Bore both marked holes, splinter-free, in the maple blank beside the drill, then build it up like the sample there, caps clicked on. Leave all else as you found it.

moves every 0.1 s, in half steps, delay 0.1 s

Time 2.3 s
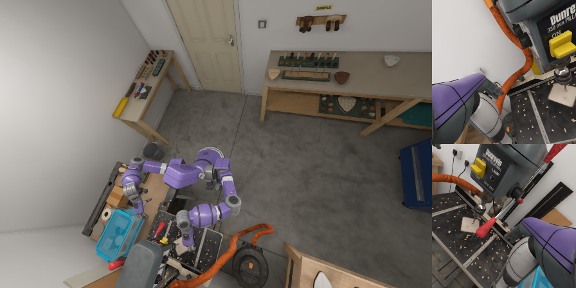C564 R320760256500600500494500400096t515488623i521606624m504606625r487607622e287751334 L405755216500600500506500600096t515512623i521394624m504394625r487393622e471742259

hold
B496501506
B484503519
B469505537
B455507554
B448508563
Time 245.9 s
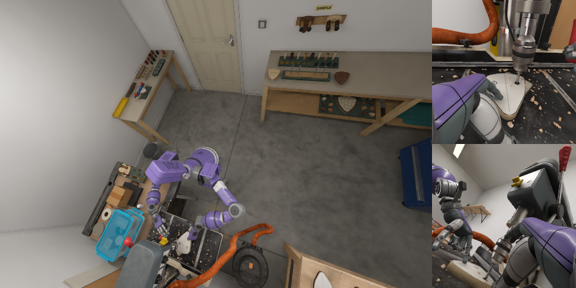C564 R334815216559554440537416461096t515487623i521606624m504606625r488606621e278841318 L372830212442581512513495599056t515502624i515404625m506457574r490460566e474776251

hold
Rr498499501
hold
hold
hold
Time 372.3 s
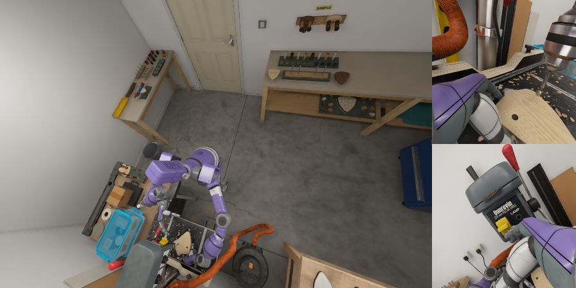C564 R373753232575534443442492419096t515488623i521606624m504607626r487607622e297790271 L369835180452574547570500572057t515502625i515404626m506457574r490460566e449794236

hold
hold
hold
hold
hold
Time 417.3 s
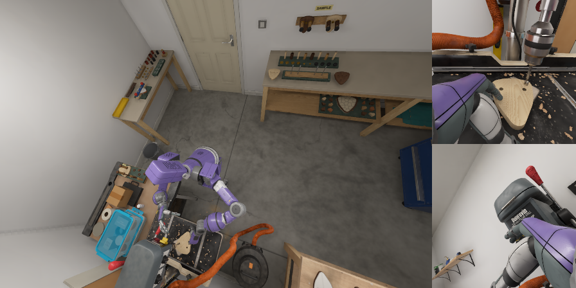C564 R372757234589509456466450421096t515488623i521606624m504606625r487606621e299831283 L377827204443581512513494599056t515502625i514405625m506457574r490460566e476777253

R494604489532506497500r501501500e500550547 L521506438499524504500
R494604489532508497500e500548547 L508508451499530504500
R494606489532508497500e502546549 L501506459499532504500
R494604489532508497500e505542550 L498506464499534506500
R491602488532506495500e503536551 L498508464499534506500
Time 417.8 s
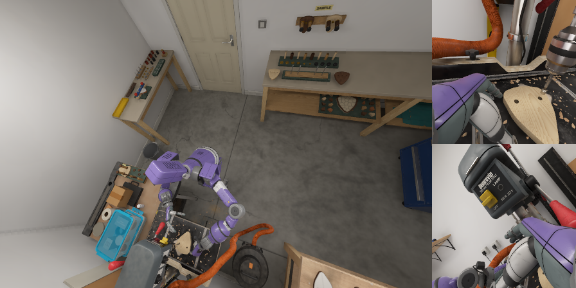C564 R371785232587519454459476412096t515488623i521606624m504606625r488607621e300845296 L382828189443579525534495594066t515508624i515398625m506457574r490460566e473779250

R484602485530506496500e497532552 L498508464497534507500
R471596482526506496500e485524552 L496508464497534507500
R448584478522504497500 L496508464499534506500
R427568473514502499500 L485510468499532506500
R411550468506500499500 L461520482499522504500
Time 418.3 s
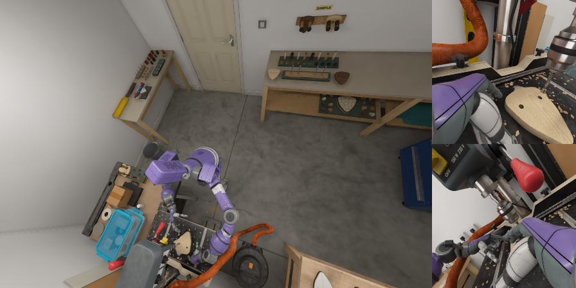C564 R364811227585527456454500411096t515488623i521606624m504606625r488607621e297852310 L382830181449575541561498579066t515508624i515398625m506457574r490460566e461788241

R427542465 L444524496498512502500
R479546458502500500500 L442522508
R526550458 L457514511500502500500
R538546465500500500500 L477510507
R526534480
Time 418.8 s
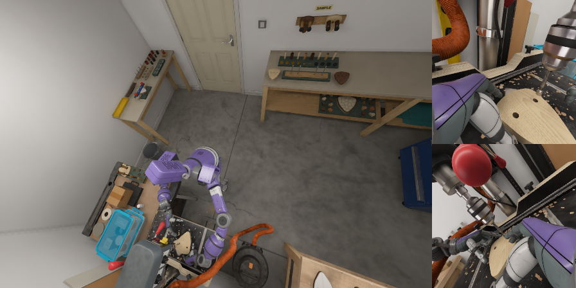C564 R353824218586528457454503411096t515488623i521606624m504606625r488607621e292851316 L370834180452574547570500571066t515508624i515398625m506457574r490460566e450793236

R510516492
hold
hold
hold
hold
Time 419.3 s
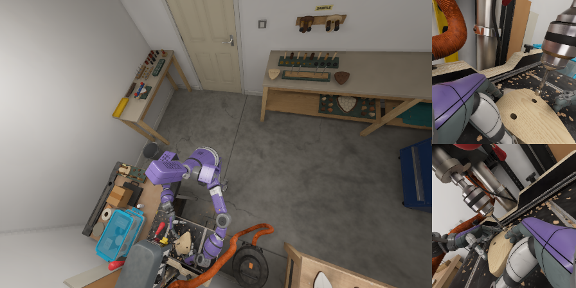C564 R357828215586527457454503411096t515488623i521606624m504606625r488607621e296853315 L369835180452574547570500571066t515508624i515398625m506457574r490460566e449793236

hold
R502502498 L498500500
R505504493 L496502501t500497500i500503500
R505504493 Lt500492500i500509500
R503502495 Lt500496501i500505501
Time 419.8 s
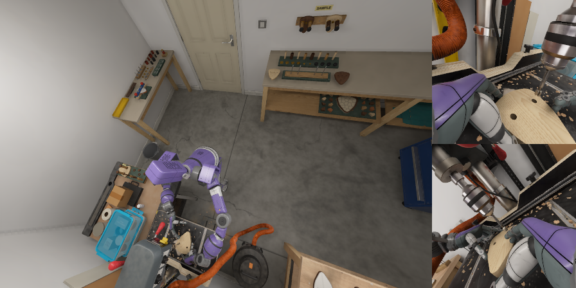C564 R357829214586527457454503411096t515488623i521606624m504606625r488607621e296853315 L369835180452574547570500571064t515507624i515399625m506457574r490460566e449794236

Lt500494501i500505501m500500499r500500499
R502500500 Lt500491502i500509502m500500497r500500497
Lt501489501i500511502
Lm500500497r500500497
Lt503491501m500500497r500500497
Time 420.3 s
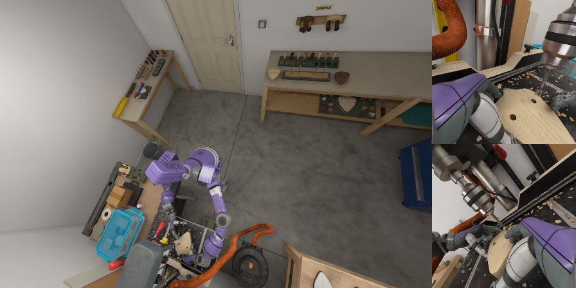C564 R358829214586528456454503411096t515488623i521606624m504606625r488607621e297853314 L369835180452574547570500571055t513501625i515406626m506457572r490460563e449794236

R502498500r500499501 Lm500500497
R502494500 L497496503m500500497r500500497
R502490500 L497490503m500500497e500488500
R504486499 L498486502m500500497r500499497
R504486499 L498486502t504494501i501506501m500500497
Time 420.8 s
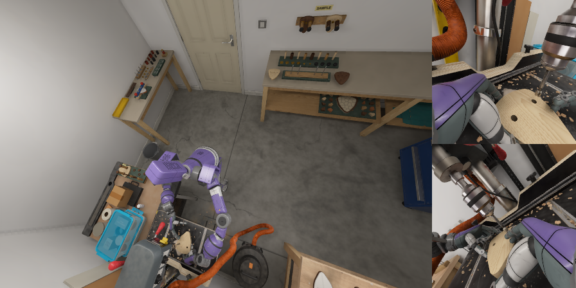C564 R357828214585528456453503412096t515488623i521606624m504606625r487607622e297853314 L369834180452574547570500571053t513500625i514407627m506457567r490459559e449792236

R504492499 Lt504497500i501503500m500499498
hold
R502498500 Lm500500501r500499501
Lt503495501i501504500m500500502r500500502
R504498501r502499500 L501498504500498500500
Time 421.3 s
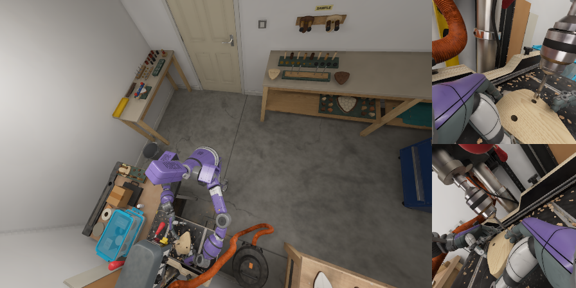C564 R357826214585528456453503412096t515488623i521606624m504606625r487607622e297853313 L369832180453574547570500571054t514500625i514407626m506456565r490458558e449792236

R521498510500492500500 L527498519500490500500
R538498523500486498500 L555498537500480500500
R550498530500482498500 L573498552500472502500
R550498532498480500500e493496495 L573498556500470502500
R551498530498480500500e492494491 L573496556500470502500t504494501i501505501m500500501e598478575
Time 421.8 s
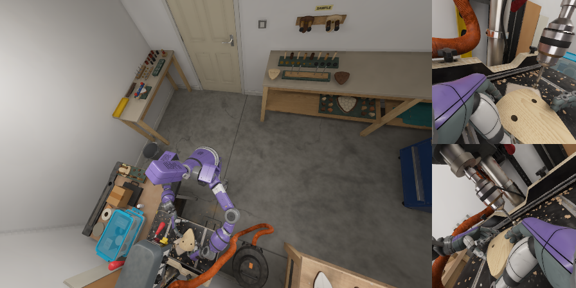C564 R365826219589528464461503408096t515488623i521606624m504606625r487607622e297853313 L380832187446574539558500581054t514500625i514407626m506456566r490459559e465790243

R551498528500480500500e498496490 L573498556500472500500
R551496528500480498500 L573498554500472500500
R553498527500480498500 L571500556502472500500t503495500
R555498527500480500500 L571498556502470500500
R553498525500480500500 L564500552500472500500
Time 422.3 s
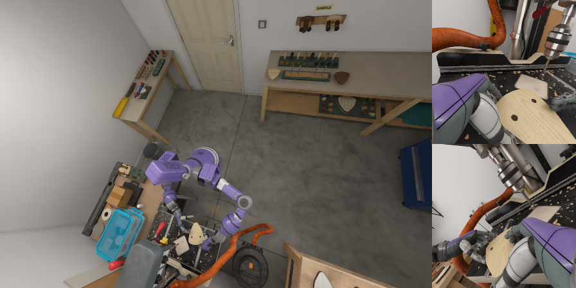C564 R378826226594528478477503403096t515488623i521606624m504606625r487607621e297852311 L399832201437574523534501594053t514500625i514407626m506456567r490459559e488787265

R541508520500484498500 L550510540500480500500
R527518511500490498500r502498500 L530518524502488500500t502496501i500504501
R513516503 L513516512t501499500i500501500
Lt500501500i500499500
Rr501498501 Lt501502500i501499500
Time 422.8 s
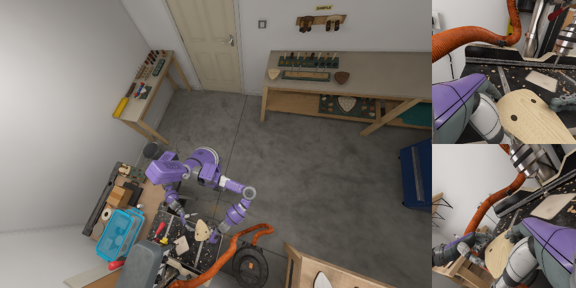C564 R385828230595528487485503401096t515488623i521606624m504606625r488607621e299853310 L409834208434574514521500598054t514500625i514406626m506456567r490459559e496790280

R502500502500498500500 Lt501502500i501498500
Lt501502500i501498500
R502500500r500498501 Lt501506500i500495500m500500501r500500501
Lt502510498i500492498m500501504r500501504
Lt502509498m500501505r500501505
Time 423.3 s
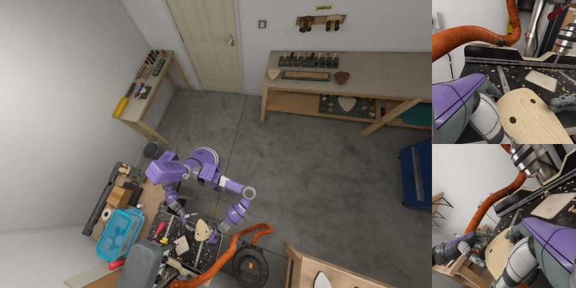C564 R385828230595528487486503401096t515488623i521606624m504606625r489606622e299853310 L409834208435574514521500598064t514507624i515401625m506456568r490459560e496790280

Rr499500500 Lt501504499m500500505r500501505
Li501498500
Rr499501499 Lt500499501m500500502
hold
hold
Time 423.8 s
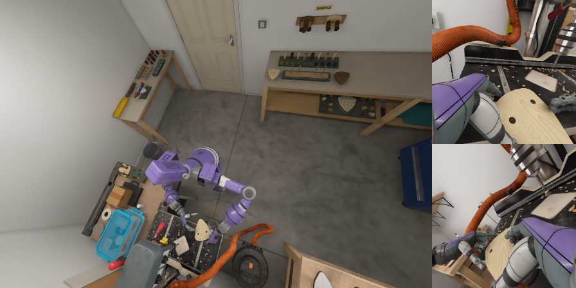C564 R385828230595527487486503401096t515488623i521606624m504606625r488606622e299853310 L409834208435574514521500598072t515513623i515395624m506456574r490460565e496790280

Rr500501500 Lr500500501
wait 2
R496500501 L502500500
R494500501 L503500497
R490500502 L507500496
R488496503 L509498496
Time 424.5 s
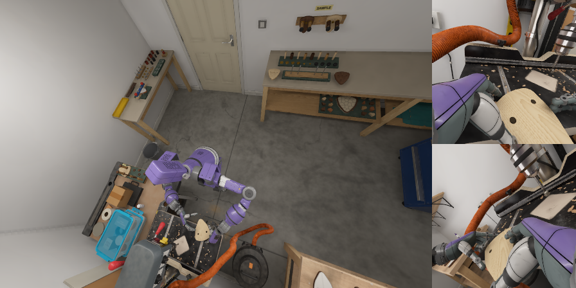C564 R385828230595528487486503401096t515488623i521606624m504606625r487607621e299852310 L409834208435574514521500598071t515512623i515395624m506457574r490460566e496790280

R482482504 L511486496
R478468503 L511474496
R484474501 L508480498
hold
hold
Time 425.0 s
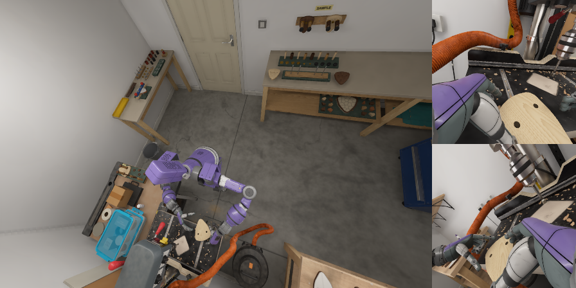C564 R380823231595528487486503401096t515488623i521606624m504606625r487607621e295850309 L411831207435574514521500598071t515512623i515395624m506457574r490460566e497790281

hold
Re509506502
Re535524509
Re561538516
Re575542516
Re581538515
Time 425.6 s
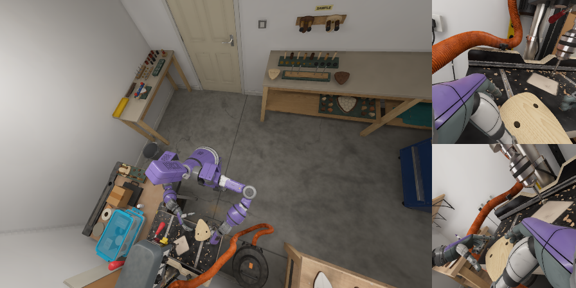C564 R380823231595527488486503401096t515488623i521606624m504606625r487607621e306856312 L412831207435574514521500598071t515512623i515395624m506457574r490460566e497790281

Re583532513
R502500502498500500500t500501500i500495501m500498500r500498500e583524513 L500496500t500495501i500501500
R520502516484488503500t500507501i500488501m500493500r500492500 L502482498494500493500t500492502i500506502
R544504531464474506500t500512501i500484501m500488500r500488500 L503462495488500482500i500509501
R558506543446468506500t500515501i500486500m500488500r500488500 L505444495484498473500
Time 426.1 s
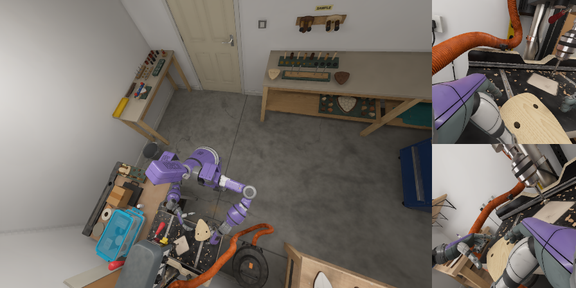C564 R382823232595528489489499401096t515490623i521600625m504604625r488604622e320862315 L412829207436576513521501598067t515508624i515397624m506457574r490460566e497790281

R563506546433470504500t500513500i500487500m500488500r500488500 L507432494479498470500t500498500
R555504535425484504500t500512500i500494500m500488500r500488500 L509430492479500468500
R543506521422500500500t500506500i500494500m500488500r500488500 L507432492479500468500t500503499i500501500
R530512506427520502500t500506500i500496500m500495500r500495500 L507432492479500468500t500499500i500506501m500500499r500500499
R519518492431536505500t500504500m500496500r500496500 L507434494479500468500t500498499i499500500m500500501r499500500
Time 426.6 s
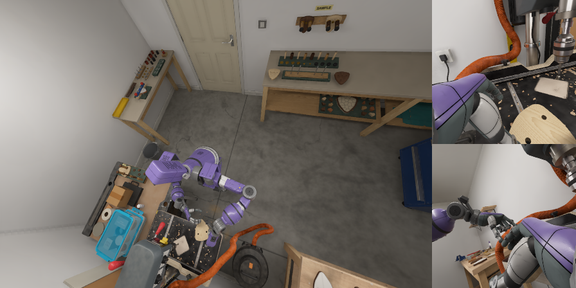C564 R396824242596527490508443418059t515509624i521583625m504584625r488584621e315862321 L414813204458591498522513597058t515504625i515405625m506457574r490460566e496787279

R509524484439548511500t500499500i501500500m500499500 L507434494481500467500t500497500
R500534480448556515500t500503500i500497500m500498500 L505434493481500469500m500500501
R493534485453562518500t500501500i500499500 L505438493482500471500e483470477
R487534495458564521500t500503500e546518549 L505448495482500475500r501500500
R483530506460568525500e556518560 L504464499488500482500
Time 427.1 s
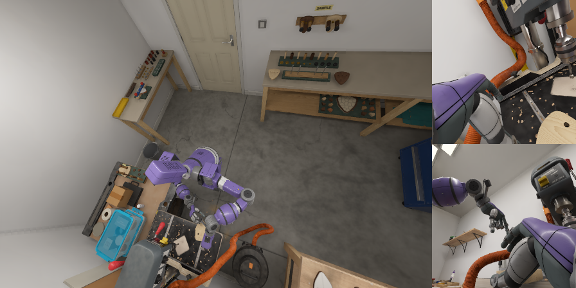C564 R397832236573518434490407464051t515513624i521579625m504580625r488580622e317865330 L417795202487597479528524593056t515502625i515405625m506457575r489460566e491780271

R483526516462568525500
R484514528466560522500
R487504536467552519500 L500502498
R492498528478534513500
hold
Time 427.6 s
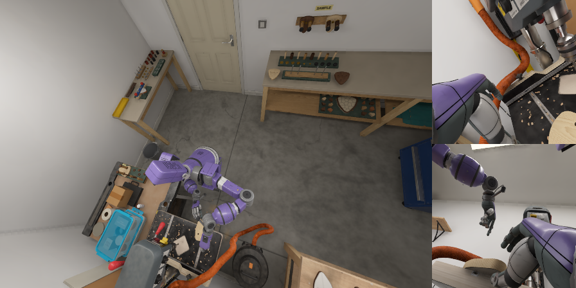C564 R391836240529503404498400496050t515514624i521579625m504580625r488580622e327867341 L418792202492597475529526592056t515502625i515405625m506457575r490460566e491779270

hold
hold
hold
hold
R506500478
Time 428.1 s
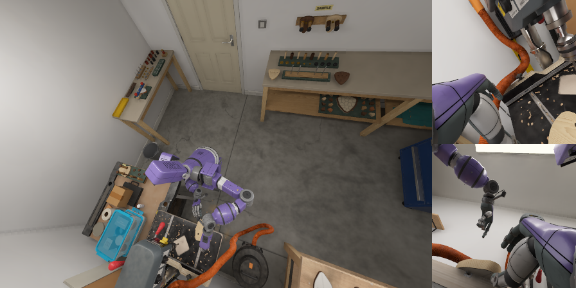C564 R391835242523500403500400500050t515514624i521579625m504580625r488580622e328867342 L418792202492597475529526592056t515502625i515405625m506457575r490460566e491779270

R509500455t500502500i500498500m500497500r500497500
R512500444t500505500m500499500
R513502448t501516498i500491499m500496499r500497500
R511500457t500502500i500499500m500499500
R507500468t499497500m500499500
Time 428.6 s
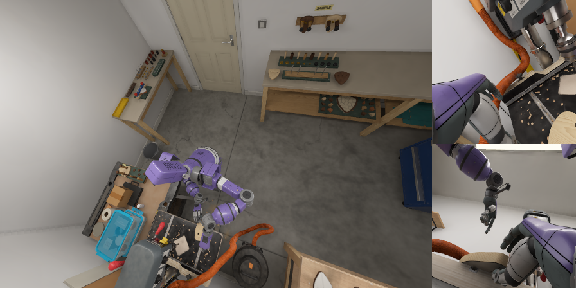C564 R393836229523500403500400500035t516524624i521573625m504577625r488577622e333866332 L418792202492597475529526592056t515502625i515405625m506457575r490460566e491779270

R504500481t499493501
hold
hold
Rt500503500i500498500m500498500r500497500
Rt500506500i500496500m500495500r500495500
Ri500496500r500495500
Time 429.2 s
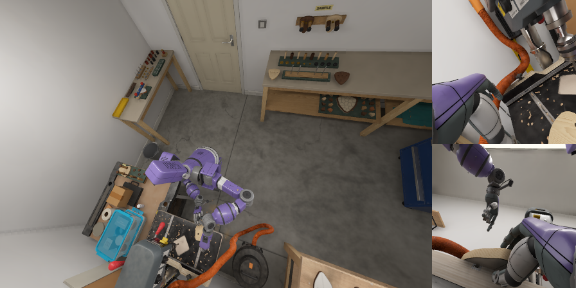C564 R394836227523500403500400500042t515519625i521575625m504576625r488575622e334866330 L418792202492597475529526592056t515502625i515405625m506457575r490460566e491779270

Rt500505500i500496500m500495500r500495500
Rt500505500i500496500m500495500r500495500
Ri500496500r500495500
Rt500505500i500496500m500495500r500495500
Rt500505500i500496500m500495500r500495500
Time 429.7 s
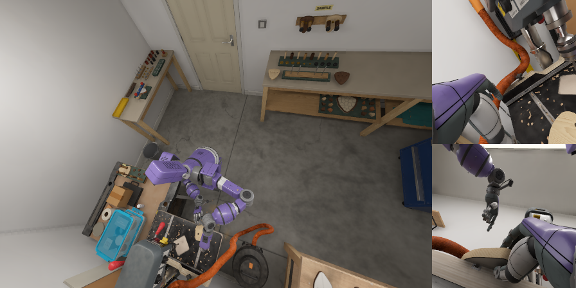C564 R394836227523500403500400500026t515527625i521568625m504568625r488567622e334866330 L418792202492597475529526592056t515502625i515405625m506457575r490460566e491779270

Rt500505500i500496500r500495500
Rt500499499i500496500m500495500r500495500
Ri500496500m500495500r500495500
Rt500498500i500496500m500495500r500499500
Ri500496500m500495500r500501500
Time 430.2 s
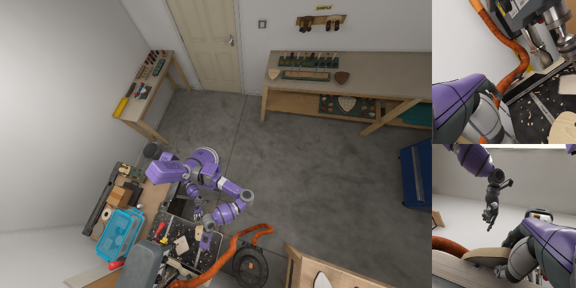C564 R394836227523500403500400500019t515527624i521563625m504561625r488560622e334866330 L418792202492597475529526592056t515502625i515405625m506457575r490460566e491779270

Ri500496500m500495500
Ri500496500m500501500
Rt500501499i500496500
Ri500495500m500501499
Rt501509498i500497499m500497499r500499500
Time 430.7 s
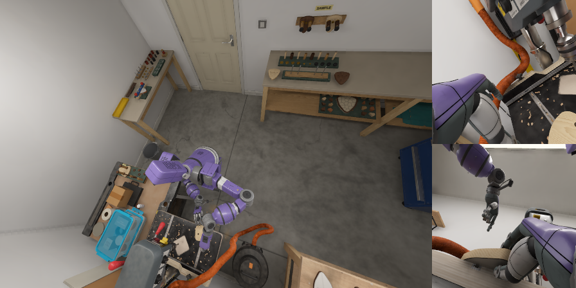C564 R394836227523500403500400500017t515526625i521558626m504560625r488562622e334866330 L418792202492597475529526592056t515502625i515405625m506457575r490460566e491779270

Rt502522494i500491496m500493498r500497499
Rt504534488i499484492m500491496r500495498
Rt504536485i499481491m501489495r500495498
Ri498480491
hold
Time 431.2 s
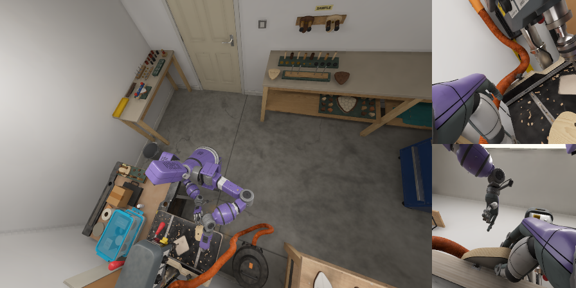C564 R394836227523500403500400500013t515529624i524557625m504558625r487559621e334866330 L418792202492597475529526592056t515502625i515405625m506457575r490460566e491779270

hold
R499480506m500488495r501497499 L491508504502506510500
R494462511500502500500 L481516508504514520500
R480462523500508500500t503533486i500478490 L474522512507522525500
R464476534498512500500e495504542 L472526514508524527500
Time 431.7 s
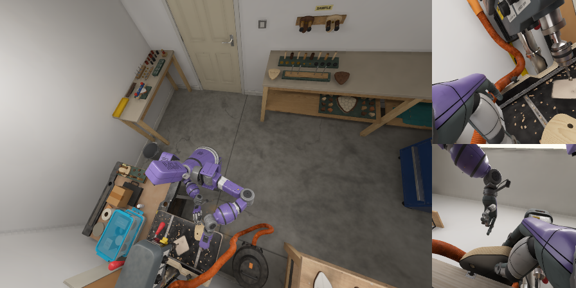C564 R393831228522500402500400500012t516530624i520558626m505558626r488558621e335866331 L415794203482596478533527591056t515502625i515405625m506457575r490460566e492780272

R443488547498518498500e484504557 L470526515508524529500
R430492556496522499500 L468528513508526529500
R423492562496526499500 L466528513509526531500
R421492562496526501500m500489494r500500501 L468528513509526531500
R421492562498526498500 L468528513509524531500
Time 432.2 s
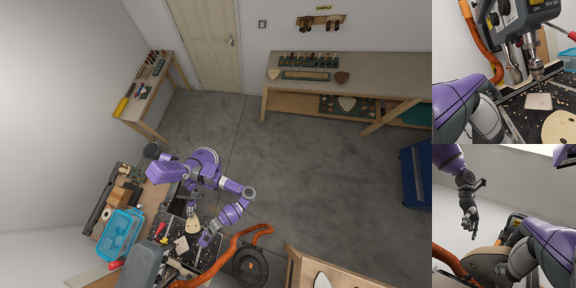C564 R376828242504499400500400501012t516530624i517558625m505557625r488557620e332867348 L405801207455589493546530584056t515502625i515405625m506457575r490460566e495785276

R423494562496524499500 L468528513508524529500
R432494554496522501500t502532486r500497499 L472526510508522527500
R444494543498520500500e477484546 L475522509505518523500
R465496526e485490526 L485514505503510514500
Rt501533486i503477489r500498499 L494504501501504504500
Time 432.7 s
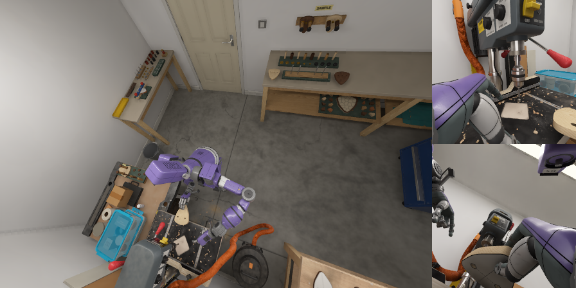C564 R358826256485497401501400503012t516530624i517558625m504557625r488556621e326863365 L397807210435576509553537576056t515502625i515405625m506457575r490460566e495787276

R500500500498502500500 L500500500
hold
hold
hold
B497497500
B491492500
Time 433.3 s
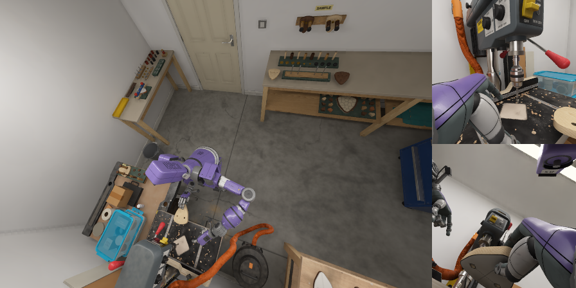C564 R357826256484497401501400503012t515530624i519558625m504557625r488556621e326862367 L397807211435575509554537576056t515502625i515405625m506457575r490460566e494787276

B484486501
R497498507 B477481502
Rt500533486 B471476502
B467471502
B463467502
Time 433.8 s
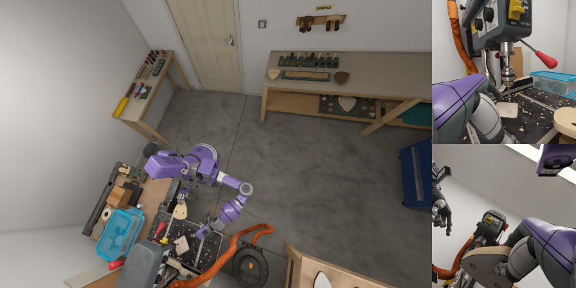C564 R353826269484497401501400503012t515530624i519558625m504557625r488556621e319862382 L393807223435575509554537576056t515502625i515405625m506457575r490460566e488787292

B461466502
B458463502
B457462502
B457463502
B458464502
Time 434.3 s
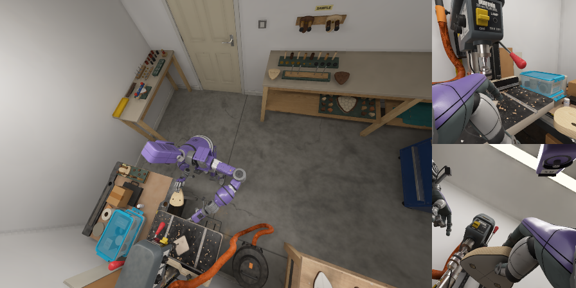C564 R343826293485497401501400503012t515530624i519558625m504557625r488557621e310862403 L383807247435575509553537576056t515502625i515405625m506457575r490460566e480787314

B460466502
B464469502
Rt500532486 B467471502
B473476502
B478481502
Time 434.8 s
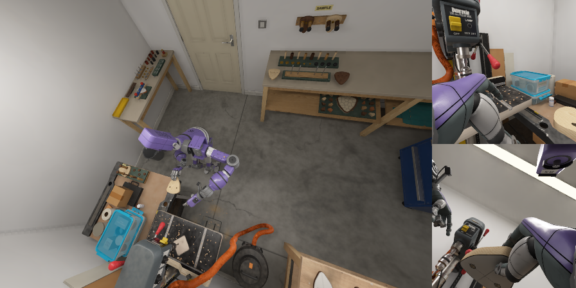C564 R333826317485497401501400503012t515530624i519558625m504557625r488557621e299862427 L373807273435576508552537577056t515502625i515405625m506457575r490460566e470787339

B483486501
B490491500
hold
B500497500
B499494500
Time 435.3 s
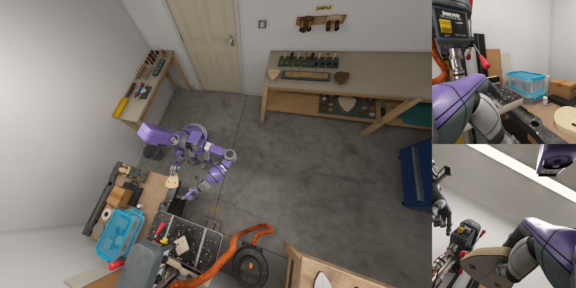C564 R329826327486497401501400503012t514530624i519558625m504557625r488557621e295862436 L370807282435576508552537577056t515502625i515405625m506457575r490460566e466787349

B498489500
B497484500
B496480500
B495475500
B495472500
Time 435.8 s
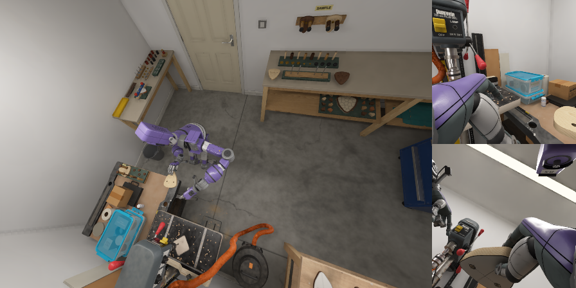C564 R324826329486497401501400503012t514530624i519557625m504557625r488557621e290862439 L364807284435575508552537577056t515502625i515405625m506457575r490460566e460787352

B495469499
B494467499
B493465499
B493464500
B493462500
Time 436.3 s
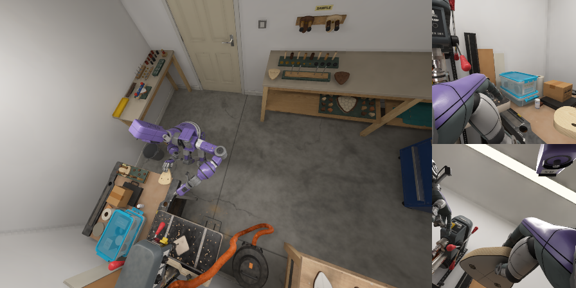C564 R309826337485497401501400503012t514530624i519557625m504557625r488557621e275862446 L349807292435575508552537577056t515502625i515405625m506457575r490460566e445787359

B494461500
Rt500532487 B493461499
B493461499
B493462500
B494463500
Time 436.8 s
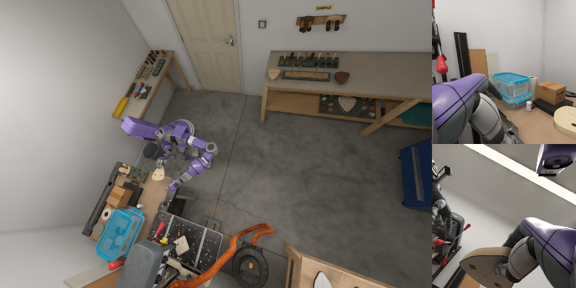C564 R290826346485497401501400503012t514530624i519557625m504557625r488557621e257862456 L330807301435575508553537577056t515502625i515405625m506457575r490460566e427787368

B494464500
B494467499
B494469499
B495473499
B496476500
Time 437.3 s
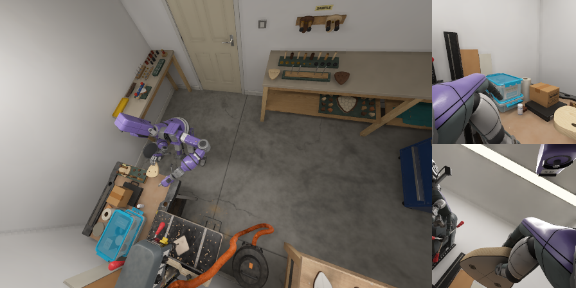C564 R272826356485497401501400503012t514529624i519557625m504557625r488557621e238862466 L312807311435576508553537577056t515502625i515405625m506457575r490460566e408787378

B497480500
B497483500
B497487500
B498492500
hold
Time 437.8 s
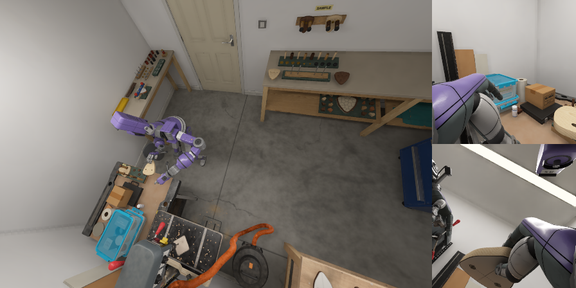C564 R264826360485497401501400503012t514529624i519557625m504557625r488557621e231862470 L304807315435576508553537577056t515502625i515405625m506457575r490460566e401787381

hold
hold
hold
hold
R499524494 L487528499
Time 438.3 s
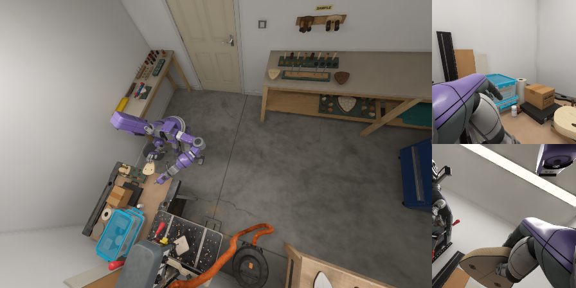C564 R264826360485497401501400503012t514529624i519557625m504557625r488557621e230862470 L304807315435575508553537577056t515502625i515405625m506457575r490460566e400787382

R499552486 L475558497
R498574480 L465582497
R495582478500502500500 L461588498500502500500
R495586477i500479490m501488493 L461594498
R497586476500502500500 L460594496
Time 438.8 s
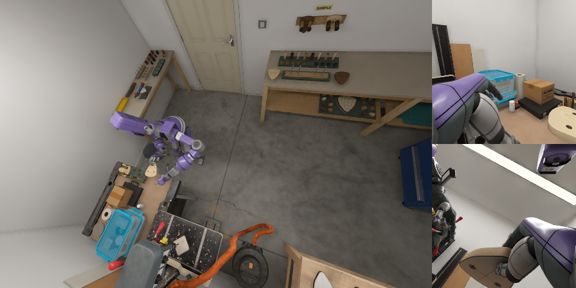C564 R263840357485497401501400503012t514529624i519557625m504557625r488557621e228864466 L297822315435576509553537576056t515502625i515405625m506457575r490460566e398789377

R497586476i499481491e502510461 L460594496
R497588476500502500500t503534487i495490496e505510456 L460596496
R498590480t506535486i493495498r500494498 L460596496500500500500
R499588484 L460594496
R498578490t507534487i496486494 L465584497
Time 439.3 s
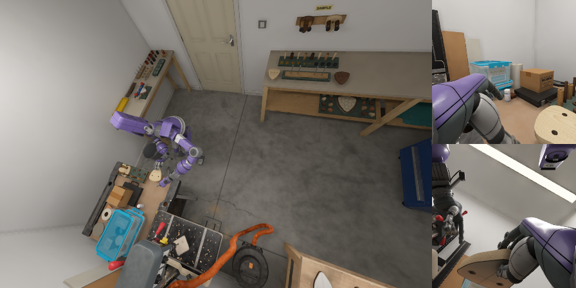C564 R262866350483496401501400504013t511529624i523557625m505557625r487559621e230866453 L285850314435575510554537576056t515502625i515405625m506457575r490460566e388801364

R499566496t506532488i497480491 L471570500
R500540500 L484542499500500500500
R500514500i499478490r501495498 L496514499
Rt503532487i502476488m500488494r501497499
Ri503475488
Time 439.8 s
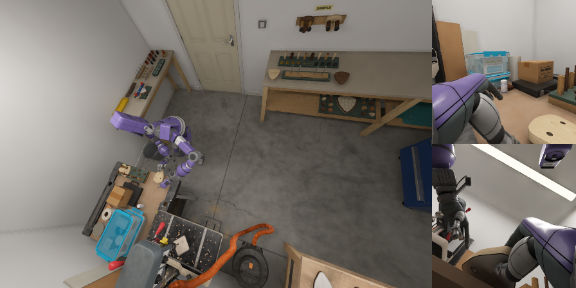C564 R262877349483496401501400504012t515529624i516558625m505556624r487555620e233867449 L280862313435575510554537576056t515502625i515405625m506457575r490460566e384809363

L500500500
R500500500t502534486i498482492m500490495
R500508500i497485493
R500524500
R500530500502500500500t503535486i499482492m501491496
